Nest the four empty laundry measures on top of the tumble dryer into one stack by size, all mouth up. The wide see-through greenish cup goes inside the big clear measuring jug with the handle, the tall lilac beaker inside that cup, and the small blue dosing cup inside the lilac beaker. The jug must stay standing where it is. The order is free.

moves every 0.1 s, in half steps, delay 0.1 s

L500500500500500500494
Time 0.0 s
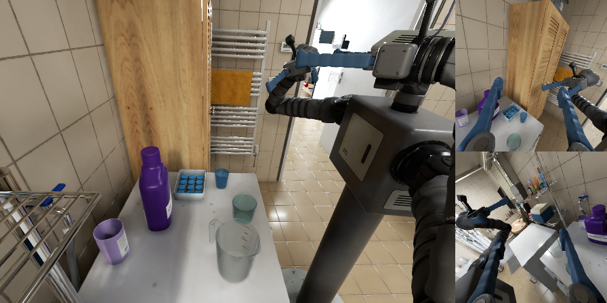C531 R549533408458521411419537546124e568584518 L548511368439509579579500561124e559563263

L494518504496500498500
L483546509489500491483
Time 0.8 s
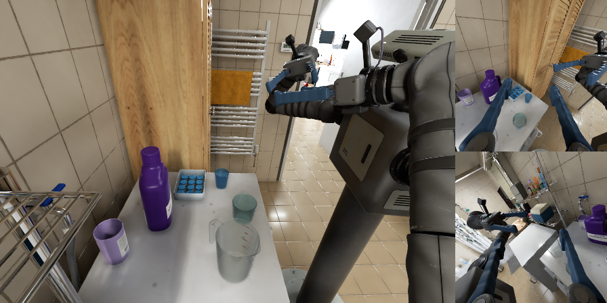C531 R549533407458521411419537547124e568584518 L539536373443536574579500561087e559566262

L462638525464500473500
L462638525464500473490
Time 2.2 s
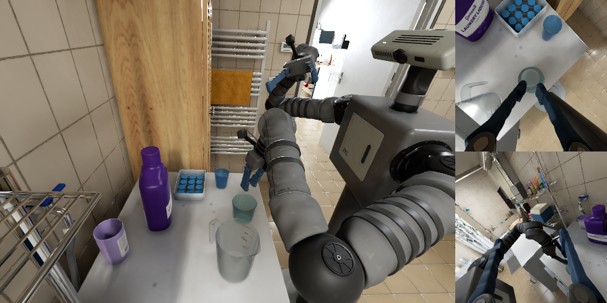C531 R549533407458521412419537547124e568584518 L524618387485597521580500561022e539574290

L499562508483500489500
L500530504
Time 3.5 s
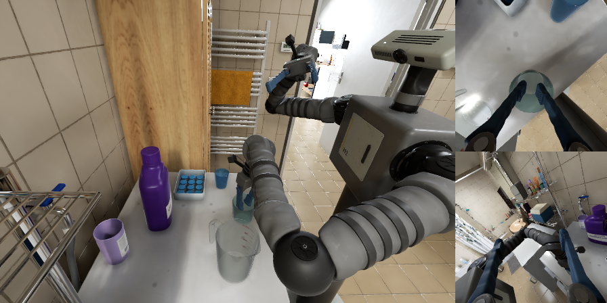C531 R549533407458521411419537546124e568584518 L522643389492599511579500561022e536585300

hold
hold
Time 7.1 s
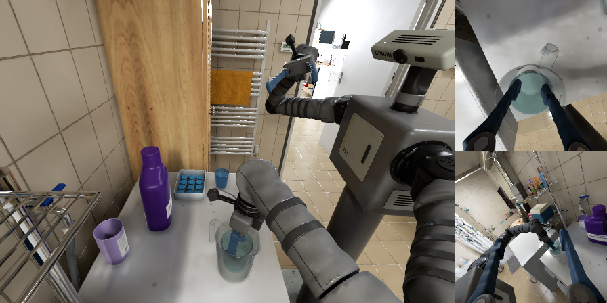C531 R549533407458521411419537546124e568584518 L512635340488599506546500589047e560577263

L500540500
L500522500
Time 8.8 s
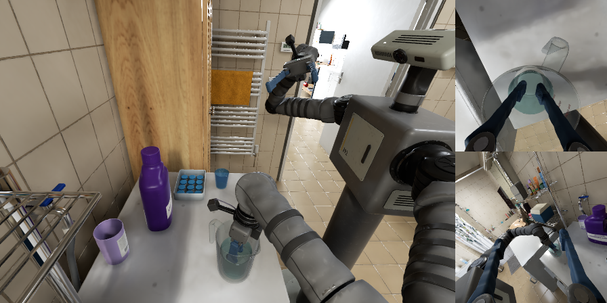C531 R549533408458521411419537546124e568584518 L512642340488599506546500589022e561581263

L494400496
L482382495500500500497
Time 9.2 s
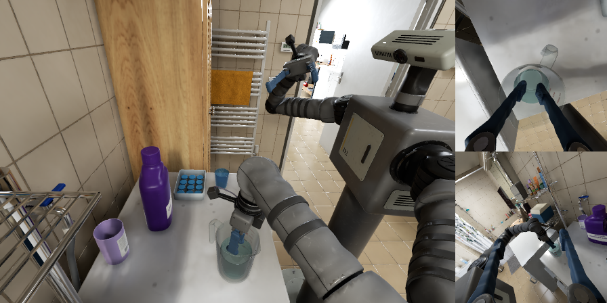C531 R549533407458521411419537546124e568584518 L511629339487599506546500589022e560574262

L399414504507500513500
L379442507511500519496
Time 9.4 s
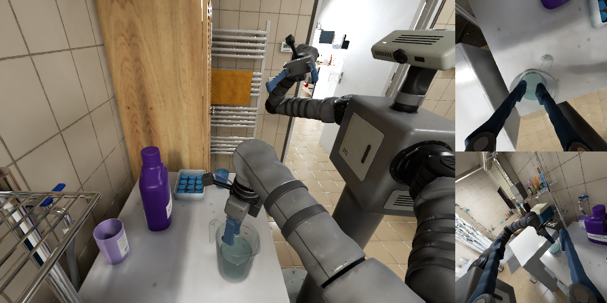C531 R549533408458521411419537546124e568584518 L506619339486599507546500589017e558570264

L365474510510500521500
L359494511510500521497
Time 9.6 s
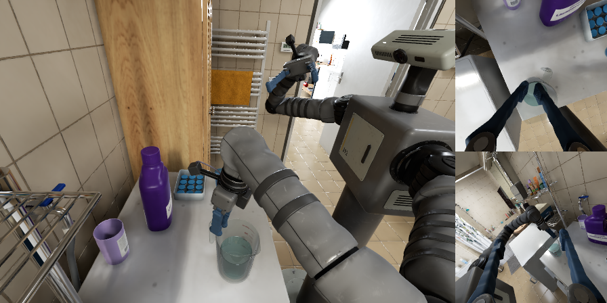C531 R549533408458521411419537547124e568584518 L497613339482598510546500589013e555568266

L357510511508500521500
L355516513508498521500e460530551
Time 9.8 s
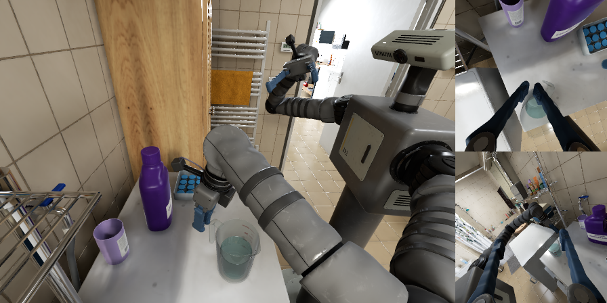C531 R549533407458521412419537547124e568584518 L488611340478597512546499589010e552568269

L357520511508498521500e460532555
L357520511509498519497e459532561
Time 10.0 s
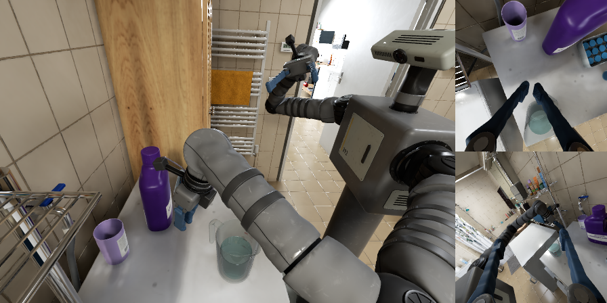C531 R549533408458521412419537547124e568584518 L473612341471595515547500589010e549570273

L357522511509500519500
L357522513509500519495
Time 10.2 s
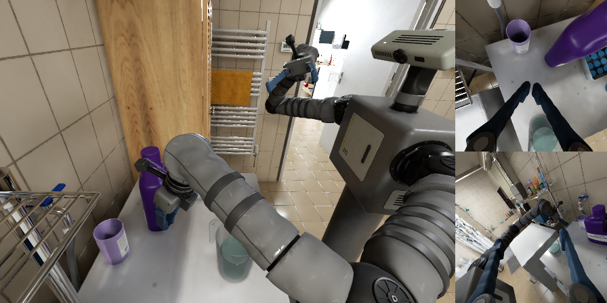C531 R549533407458521412419537547124e568584518 L464614342468593517546500589006e545572279

L357522513508500521500
L363520511508500521500
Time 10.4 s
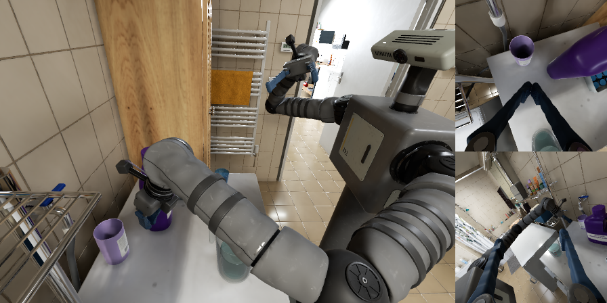C531 R549533407458521412419537547124e568584518 L449616343463591520546499589000e541574285

L385518509507498517500
L413514505505498514500
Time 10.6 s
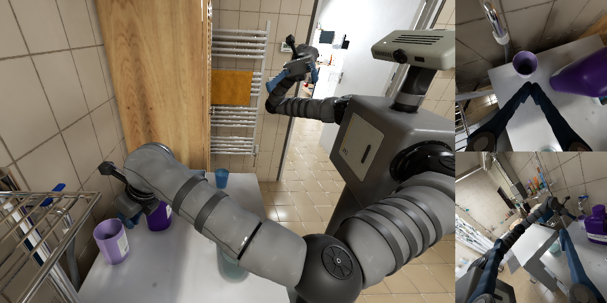C531 R549533408458521412419537547124e568584518 L440617344460589522547499588000e538575292

L448508504
hold
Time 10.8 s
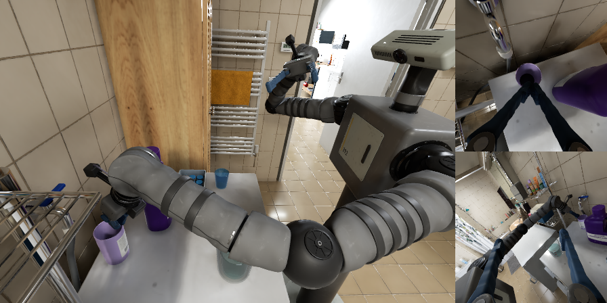C531 R549533408458521412419537547124e568584518 L429618345455586524546499589000e535575299

hold
hold
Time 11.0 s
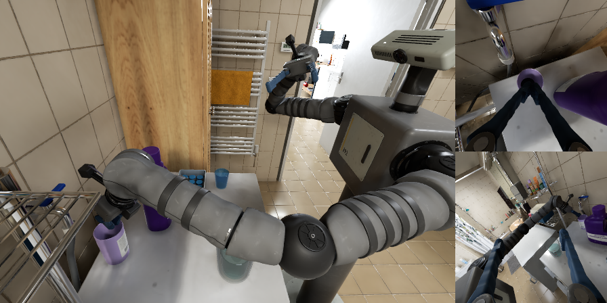C531 R549533408458521412419537547124e568584518 L426619345454585525546500589000e534575301

hold
L487526507
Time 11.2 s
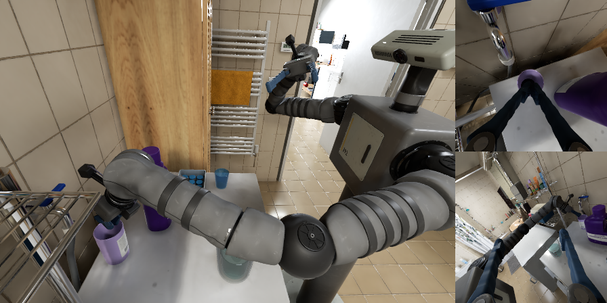C531 R549533408458521411419537546124e568584518 L426619345453585524546500589000e534576301

L477548512
L469564518
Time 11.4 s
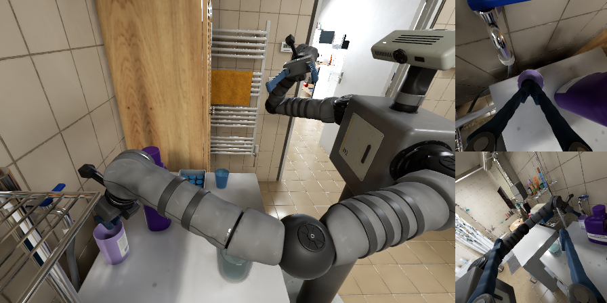C531 R549533407458521411419537546124e568584518 L425619345453585524546500589000e534576302

L469558518
L477542512
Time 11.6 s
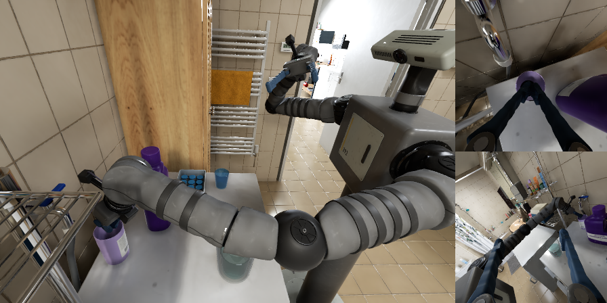C531 R549533408458521411419537547124e568584518 L423625346453585524546500589000e533578306

L487526509500500500536
hold
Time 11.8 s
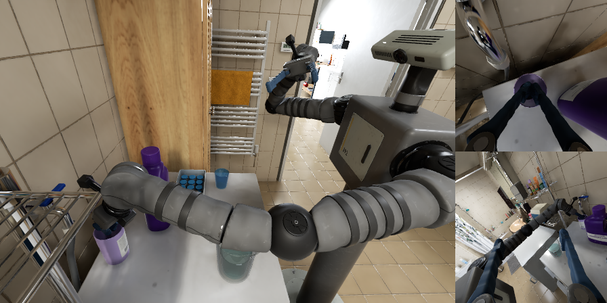C531 R549533408458521411419537547124e568584518 L420629348453585525546500589000e532579311

L498502500
hold
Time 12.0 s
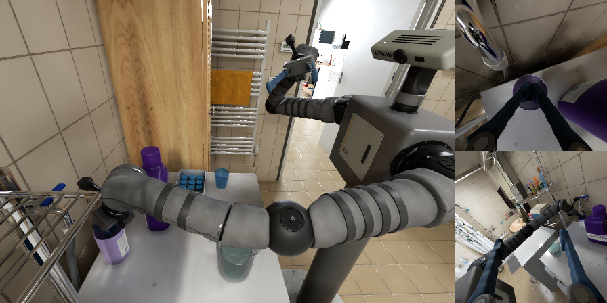C531 R549533407458521411419537546124e568584518 L420630348453585525546500589000e531579313

hold
hold
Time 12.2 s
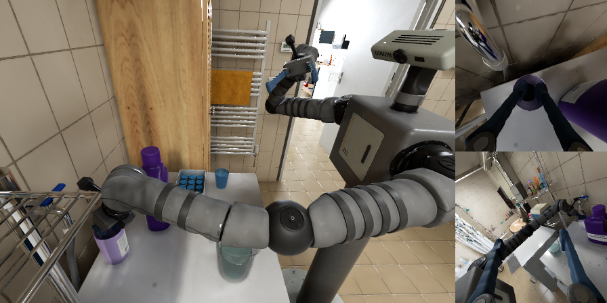C531 R549533408458521411419537546124e568584518 L420630348453585525546500589029e531579313

hold
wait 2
L500482500
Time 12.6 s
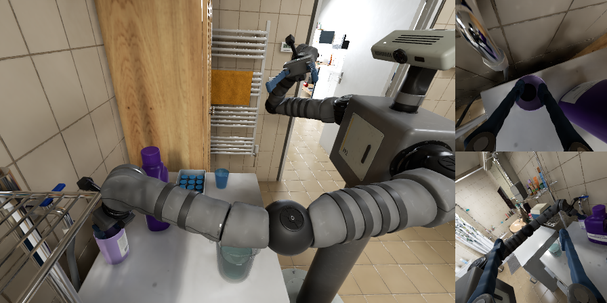C531 R549533408458521411419537546124e568584518 L420630348453585524546500589031e531579313

L500462500
L506426498
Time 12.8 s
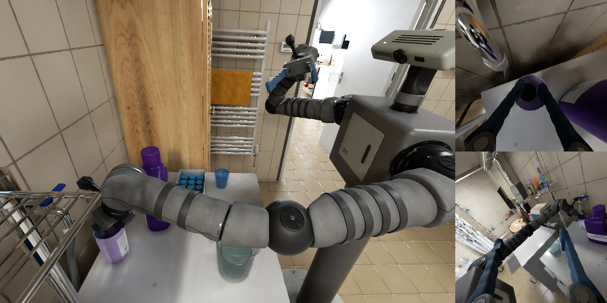C531 R549533408458521411419537546124e568584518 L420630348453585524546500589031e531578313

L514398499
L530378496
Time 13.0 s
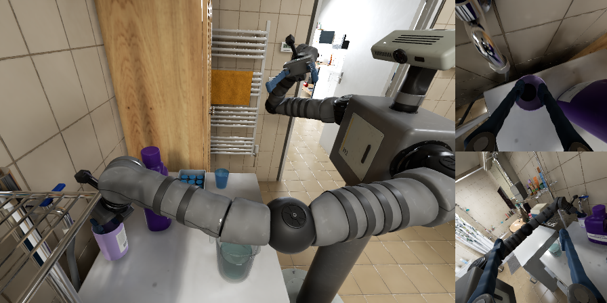C531 R549533408458521411419537546124e568584518 L420623348453585524546500589031e531576312

L548374496
L573386494
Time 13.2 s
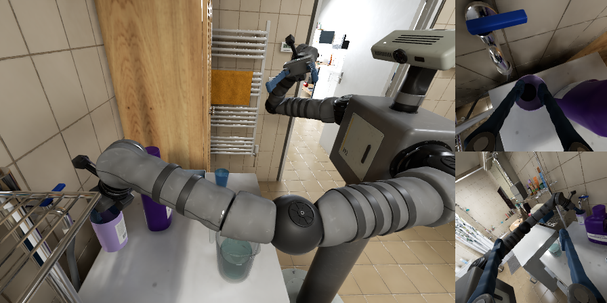C531 R549533408458521411419537546124e568584518 L421615348453585524546500589031e531572309

L595402491e533478404
L613426489
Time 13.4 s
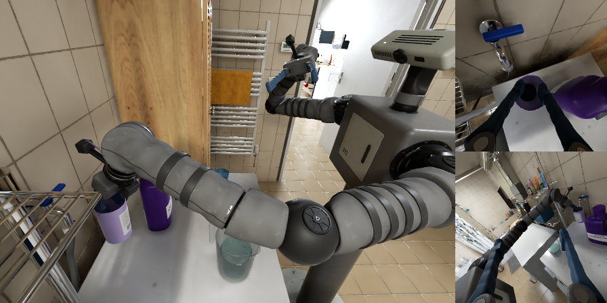C531 R549533408458520411419537546124e568584518 L428602347452585524546500589031e533568302

L627446488
L635466488
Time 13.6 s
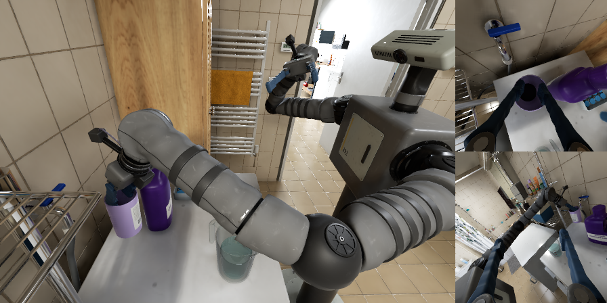C531 R549533408458520411419537546124e568584518 L438596347452584524546501589031e537567293

L639480489
L641490489
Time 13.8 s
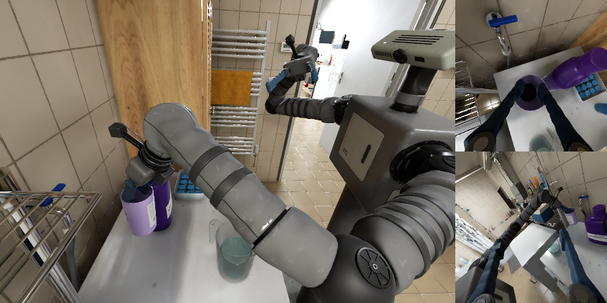C531 R549533408458520411419537546124e568584518 L449593346452584524546501589031e541567284

L641492487
L643492487
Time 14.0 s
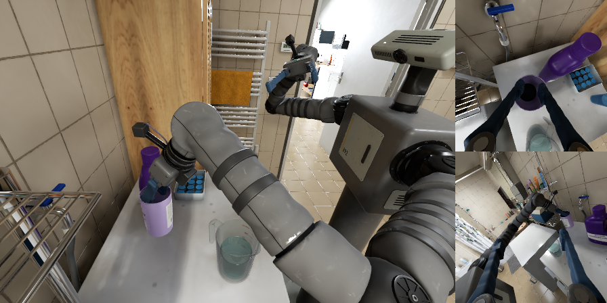C531 R549533408458520411419537546124e568584518 L461592345452584524546501589031e547567276

L641490489
L643492489
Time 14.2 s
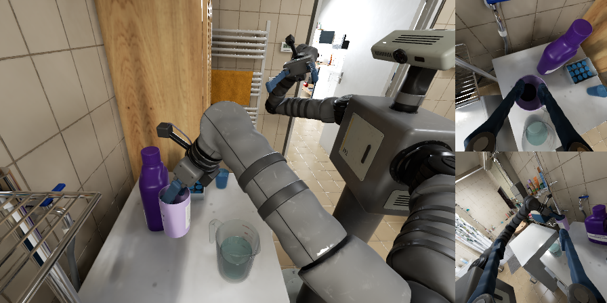C531 R549533408458520411419537546124e568584518 L473591344452584524546501589031e552567269

L641492489
L641492487
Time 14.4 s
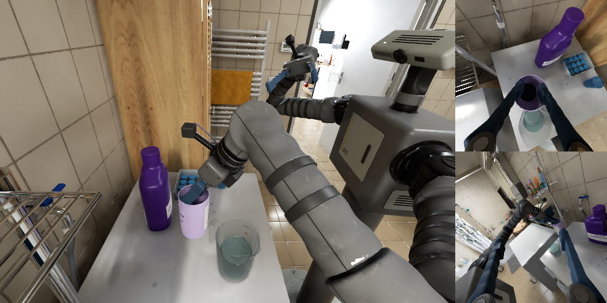C531 R549533408458520411419537546124e568584518 L482591343452584524546501589031e558567264

L635494488
L613494491
